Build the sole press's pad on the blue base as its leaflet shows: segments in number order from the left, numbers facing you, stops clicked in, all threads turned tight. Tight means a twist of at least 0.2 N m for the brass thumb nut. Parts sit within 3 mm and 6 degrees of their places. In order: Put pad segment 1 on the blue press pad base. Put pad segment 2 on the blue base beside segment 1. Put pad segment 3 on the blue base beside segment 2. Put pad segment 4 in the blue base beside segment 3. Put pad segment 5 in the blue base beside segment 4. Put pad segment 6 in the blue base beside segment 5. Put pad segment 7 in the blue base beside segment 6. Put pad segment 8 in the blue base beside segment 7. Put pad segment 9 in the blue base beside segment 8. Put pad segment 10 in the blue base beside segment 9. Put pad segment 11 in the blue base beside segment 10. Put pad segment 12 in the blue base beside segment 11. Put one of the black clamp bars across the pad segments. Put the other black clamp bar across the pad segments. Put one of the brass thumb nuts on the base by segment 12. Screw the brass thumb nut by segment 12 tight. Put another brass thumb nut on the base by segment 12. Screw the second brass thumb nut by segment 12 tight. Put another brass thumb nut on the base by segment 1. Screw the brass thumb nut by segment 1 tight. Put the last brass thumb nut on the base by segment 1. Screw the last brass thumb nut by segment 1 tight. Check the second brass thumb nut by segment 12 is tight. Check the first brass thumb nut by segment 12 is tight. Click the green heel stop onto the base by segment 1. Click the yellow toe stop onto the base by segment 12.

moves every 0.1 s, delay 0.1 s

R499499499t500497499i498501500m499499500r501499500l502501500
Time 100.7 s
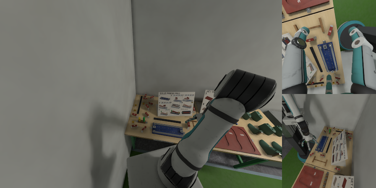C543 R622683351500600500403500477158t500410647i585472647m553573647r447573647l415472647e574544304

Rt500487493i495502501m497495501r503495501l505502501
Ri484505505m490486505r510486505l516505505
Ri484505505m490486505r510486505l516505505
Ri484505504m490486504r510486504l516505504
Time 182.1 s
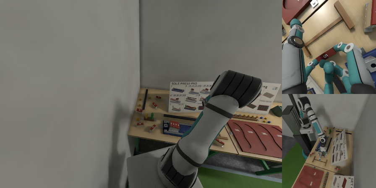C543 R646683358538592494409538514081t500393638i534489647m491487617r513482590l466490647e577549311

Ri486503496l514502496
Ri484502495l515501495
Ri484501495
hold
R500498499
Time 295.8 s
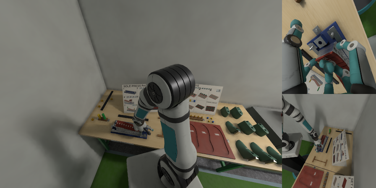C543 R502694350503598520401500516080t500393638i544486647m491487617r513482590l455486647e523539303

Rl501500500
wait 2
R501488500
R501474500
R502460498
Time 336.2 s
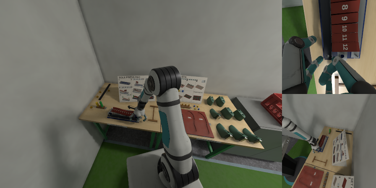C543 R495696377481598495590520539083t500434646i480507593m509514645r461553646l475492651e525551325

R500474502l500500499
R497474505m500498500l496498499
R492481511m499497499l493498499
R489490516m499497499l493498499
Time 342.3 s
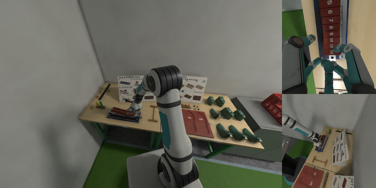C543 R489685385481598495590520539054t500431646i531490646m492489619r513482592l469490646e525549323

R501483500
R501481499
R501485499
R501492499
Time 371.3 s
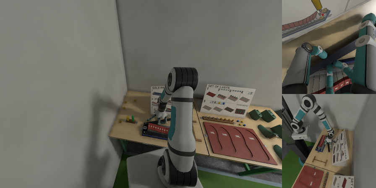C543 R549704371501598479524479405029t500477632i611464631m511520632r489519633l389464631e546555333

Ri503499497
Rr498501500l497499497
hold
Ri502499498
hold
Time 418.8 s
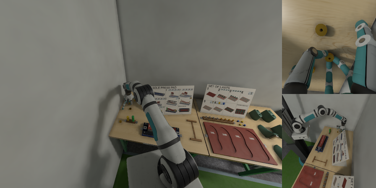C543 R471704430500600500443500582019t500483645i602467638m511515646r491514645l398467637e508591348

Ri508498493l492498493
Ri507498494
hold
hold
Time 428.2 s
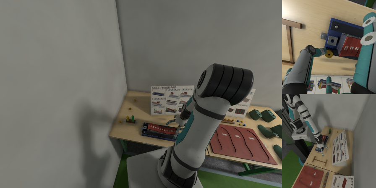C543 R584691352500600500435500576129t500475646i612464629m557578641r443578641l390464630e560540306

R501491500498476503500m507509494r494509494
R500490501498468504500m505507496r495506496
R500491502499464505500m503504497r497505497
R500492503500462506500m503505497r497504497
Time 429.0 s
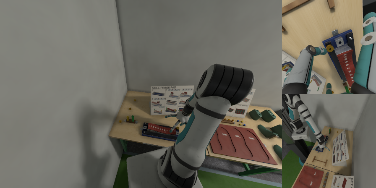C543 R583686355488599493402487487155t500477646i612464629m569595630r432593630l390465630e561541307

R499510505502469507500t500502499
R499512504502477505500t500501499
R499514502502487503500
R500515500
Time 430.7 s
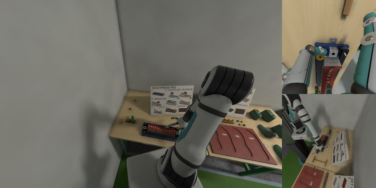C543 R583694345483598490418480446154t500480643i612464629m569595629r431595629l390465630e566544310

R503500527t500506496
R484500528t500495503
R481499508t500490506
R488499484t500490506
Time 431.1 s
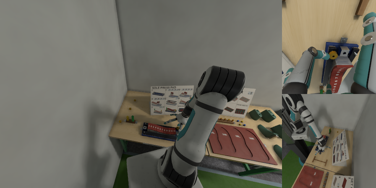C543 R582694355483598489418480446149t500487639i612464629m569595629r431595629l390465630e567546314

R498499478500500500500t500494504
R503500479t500498501
R503502478t500508496
R502502480t500513494
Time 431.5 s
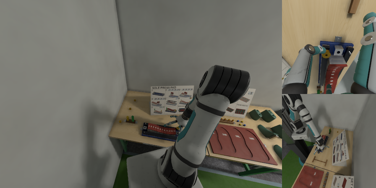C543 R582693348484598490418481446158t500472647i612464629m569595629r431595629l390465630e565544311

R510501496t500517492
R517499515t500516491
R503499527t500508494
R484500528t500496502
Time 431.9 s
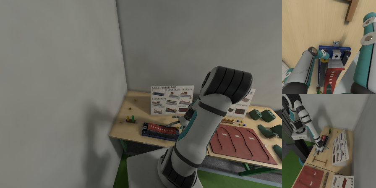C543 R587693350483598489418480446147t500490638i612464629m569595629r431595629l390465630e568545312

R481500507t500490506
R489499484t500490507
R498499478501500500500t500493505
R503501478t500497502
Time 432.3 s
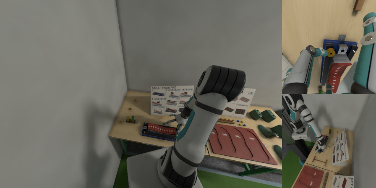C543 R581693352484598490418481446155t500478644i612464629m569595629r431595629l390465630e565545313

R503502477t500506497
R502501481t500512494
R510501497t500516493
R517500515t500516492
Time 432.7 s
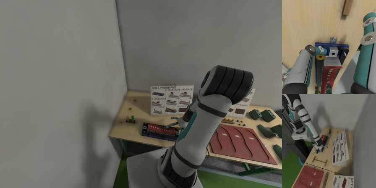C543 R583694346483598489418480446155t500479644i612464629m569595629r431595629l390465630e566544310

R503500527t500509494
R484499528t500498501
R481499507t500491505
R489499484t500490506
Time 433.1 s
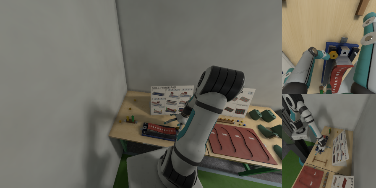C543 R582694356484598489418480446149t500488639i612464629m569595629r431595629l390465630e566546315

R499499477t500493504
R504501478t500497501
R502502477t500506496
R502501481t500512494
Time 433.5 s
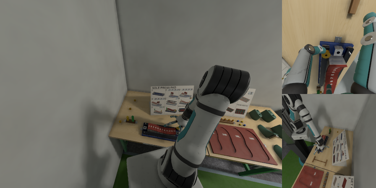C543 R582694348484598490418481446158t500472646i612464629m569595629r431595629l390465630e565544311

R510501497t500517492
R517500515t500518491
R503500527t500508496
R484499528t500496503
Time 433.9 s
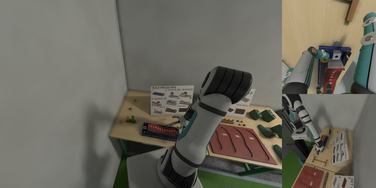C543 R587694350483598489418480446147t500490637i612464629m569595629r431595629l390465630e568545312

R481499507t500489506
R489499484t500490506
R499499477t500493504
R503501478t500498501
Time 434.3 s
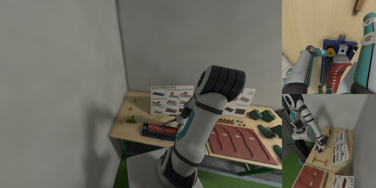C543 R581693352484598490418481446156t500478644i612464629m569595629r431595629l390465630e565545313

R502502478t500506496
R502501481t500513494
R510501496t500517492
R517500514t500518491
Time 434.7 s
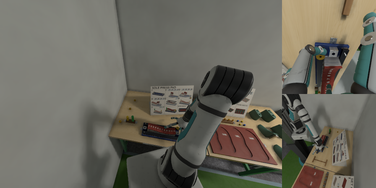C543 R583694346483598489418480446154t500480643i612464629m569595629r431595629l390465630e566544310

R503500527t500508495
R484500528t500496502
R481500507t500490506
R489499484t500490506
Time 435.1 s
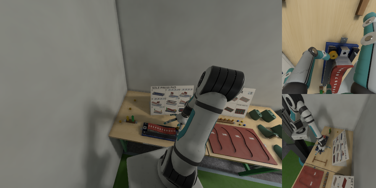C543 R582694355484598489418480446149t500488639i612464629m569595629r431595629l390465630e566546315

R499498478t500493504
R503500478t500497502
R502502477t500505497
R502502481t500513494
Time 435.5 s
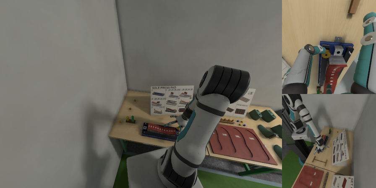C543 R582693348484598490418481446158t500471647i612464629m569595629r431595629l390465630e565544311

R510501497t500517492
R517500514t500518491
R504500526t500511493
R486501530t500497502
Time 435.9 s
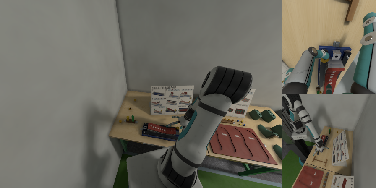C543 R587694350483598489418480446147t500490638i612464629m569595629r431595629l390465630e568545312

R485501519t500490506
R494499505t500488507
R500499499t500492505
hold
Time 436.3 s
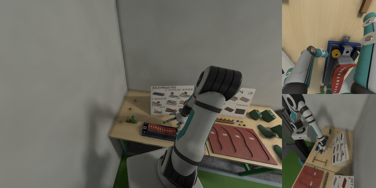C543 R582694357484598489418480446153t500482642i612464629m569595629r431595629l390465630e566547316

hold
hold
R496498488
R493498477t500500499
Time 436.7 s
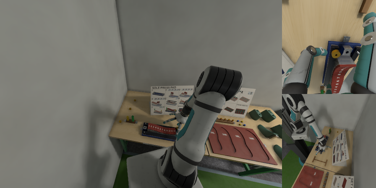C543 R582694356484598489418480446155t500479645i612464629m569595629r431595629l390465630e566547316

R498498477
R503499481t500504497
R503501479t500510495
R502501481t500515493
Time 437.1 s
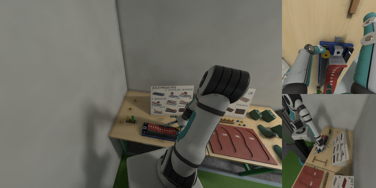C543 R583694348484598490418481446158t500472646i612464629m569595629r431595629l390465630e565544311

R509500497t500518492
R517499516t500517491
R503500528t500503498
R484500528t500493504
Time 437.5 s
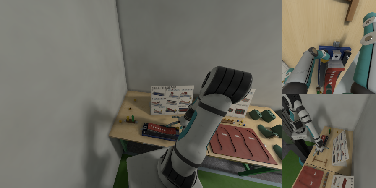C543 R587694350483598489418480446146t500492637i612464629m569595629r431595629l390465630e568545312

R481500507t500489506
R489499484t500491505
R498499478t500494503
R503500479
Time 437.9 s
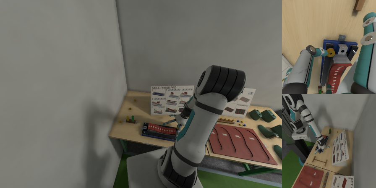C543 R581694352484598490418481446156t500477644i612464629m569595629r431595629l390465630e565545313

R503501478t500508496
R502501480t500514493
R510501496t500518492
R517500515t500518491
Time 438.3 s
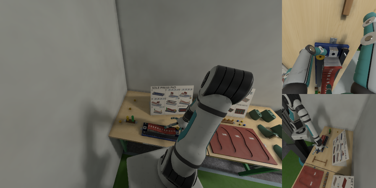C543 R583694345483598489418480446154t500481642i612464629m569595629r431595629l390465630e566544310

R503500527t500506497
R484500528t500494503
R481499507t500489506
R489499484t500489506
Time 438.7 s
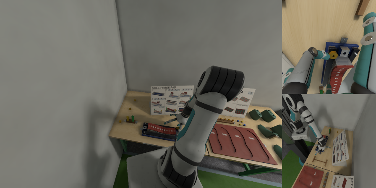C543 R582694355484598489418480446149t500487639i612464629m569595629r431595629l390465630e567547315

R499499478
R503500479t500498501
R502502478t500508496
R502502481t500514494
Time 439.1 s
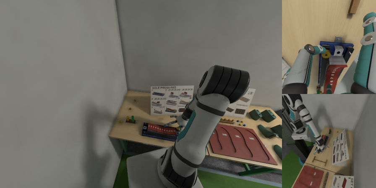C543 R582694348484598490418481446158t500472647i612464629m569595629r431595629l390465630e565544311

R510501496t500518492
R517499514t500517491
R503499527t500509493
R484500528t500496502
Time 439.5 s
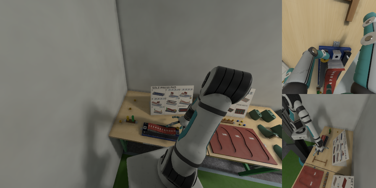C543 R587694350483598489418480446147t500491638i612464629m569595629r431595629l390465630e568545312

R481500507t500490506
R489499484t500489507
R499499478t500492505
R503501477t500495502
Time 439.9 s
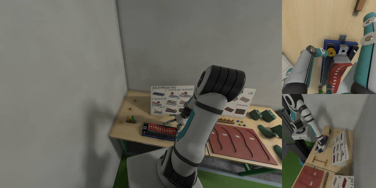C543 R582693352484598490418481445155t500479644i612464629m569595629r431595629l390465630e565545313

R502503477t500503498
R501503480t500511494
R510501496t500516492
R517500514t500518491
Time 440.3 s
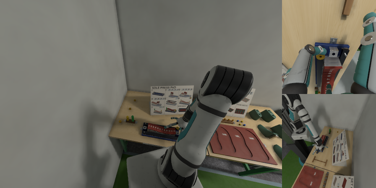C543 R583694346484598489418480446155t500479643i612464629m569595629r431595629l390465630e566544310

R503500527t500509495
R484500528t500497503
R481500507t500490506
R489499484t500490506
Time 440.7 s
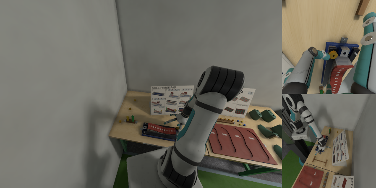C543 R582694355484598489418480446149t500488639i612464629m569595629r431595629l390465630e567547315

R499499478t500493504
R504500478t500498501
R503502477t500506497
R502501481t500514494
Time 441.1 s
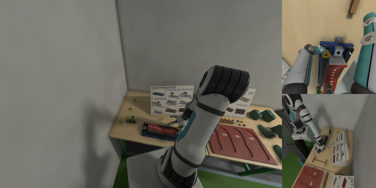C543 R582694348484598490418481446158t500472646i612464629m569595629r431595629l390465630e565544311

R510501497t500518492
R517500514t500517491
R503500527t500508494
R484499528t500495502
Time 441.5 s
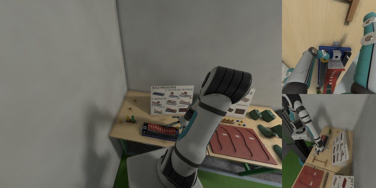C543 R587694350483598489418480446147t500491637i612464629m569595629r431595629l390465630e568545312

R481499507t500490506
R488499484t500489507
R498499478t500493505
R504501478t500497502
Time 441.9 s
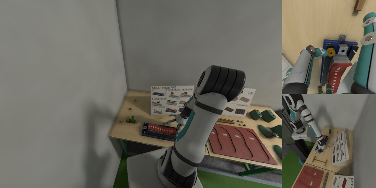C543 R581694352484598490418481446155t500478644i612464629m569595629r431595629l390465630e565545313

R503503477t500505497
R502503480t500511494
R510501496t500515493
R516500514t500516492
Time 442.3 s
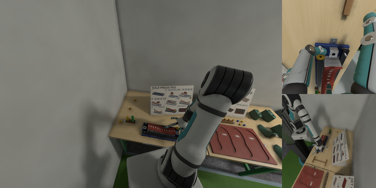C543 R583694346484598489418480446155t500479643i612464629m569595629r431595629l390465630e566544310

R503500527t500508495
R486499530t500497502
R485499519t500491505
Rt500491506
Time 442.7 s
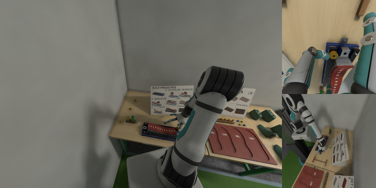C543 R583694356484598489418480446149t500487639i612464629m569595629r431595629l390465630e567547315

Rt500494504
hold
Rt500498501
hold
R498499493
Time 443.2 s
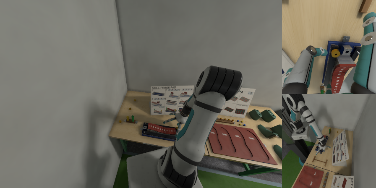C543 R582694357484598489418480446155t500479644i612464629m569595629r431595629l390465630e566547316

R494500482t500500499
R496500477
R502499481t500501499
R503500480t500509495
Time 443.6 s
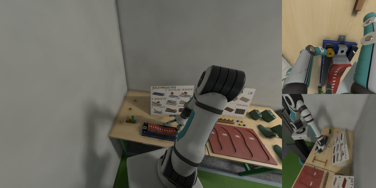C543 R581694352484598490418481446157t500475645i612464629m569595629r431595629l390465630e565545313

R501501478t500515493
R505500488t500519491
R515500507t500520490
R512500523t500510494
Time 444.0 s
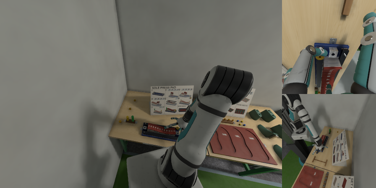C543 R583694346483598489418480446151t500484641i612464629m569595629r431595629l390465630e566544311

R492500530t500495503
R480499519t500488507
R484499494t500487508
R494499479t500492505
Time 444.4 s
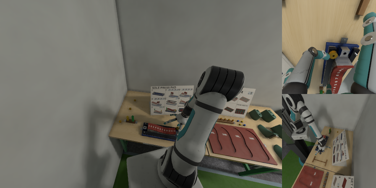C543 R582694355484598488418480446149t500487640i612464629m569595629r431595629l390465630e566547315

R502499479t500496502
R503502478t500502498
R501503477t500510495
R505502488t500515493
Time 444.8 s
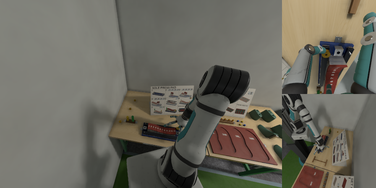C543 R582694348484598490418481446158t500472646i612464629m569595629r431595629l390465630e565544311

R515500506t500518491
R512500522t500515491
R493500530t500502499
R481500519t500492505
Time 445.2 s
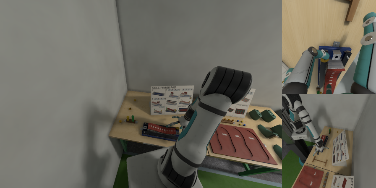C543 R587694350483598489418480446147t500490637i612464629m569595629r431595629l390465630e568546313

R484499494t500488507
R493499479t500491506
R502499479t500495503
R504501478t500501500
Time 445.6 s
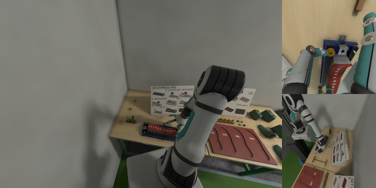C543 R581694352484598490418481446155t500478644i612464629m569595629r431595629l390465630e565545313

R501503477t500510494
R505501487t500515493
R515500506t500517492
R512500522t500514491
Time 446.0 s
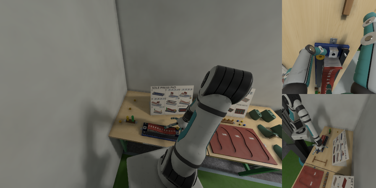C543 R583694346484598489418480446154t500480643i612464629m569595629r431595629l390465630e566544311

R493500530t500500499
R481500519t500492504
R484499494t500489507
R493499479t500492505
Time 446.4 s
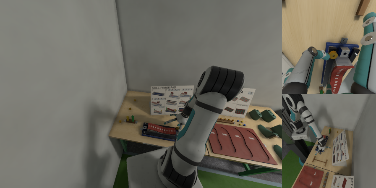C543 R582695355484598488418480446149t500487638i612464629m569595629r431595629l390465630e566547315

R502499479t500496503
R504501478t500502500
R501502477t500511495
R505502487t500518492
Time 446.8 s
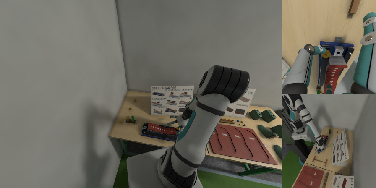C543 R582694348484598490418481445158t500472647i612464629m569595629r431595629l390465630e566544311

R515501505t500521491
R512500522t500514492
R493499531t500498500
R481499519t500490505
